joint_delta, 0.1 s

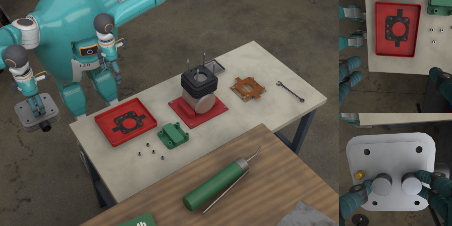R joints 113 91 -64 102 113 -110 43, 437 -343 374, -5 0 -100, 100 -1 -5, 56, tips 0 -38 145, 12 36 147, -12 35 147. L joints 139 43 -86 102 -59 84 85, 394 -24 332, -1 0 -100, 100 -1 -1, 95, tips 0 57 145, 12 -55 147, -12 -55 146. Torso joints 422. Base. Camera 1465 -461 1374, -55 37 -75, 56 83 -1

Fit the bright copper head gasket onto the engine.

R505495501495502492504485t500527492i500477494m500479495 L498504500504499498500499t500500500i500500499m500500500 B500502500
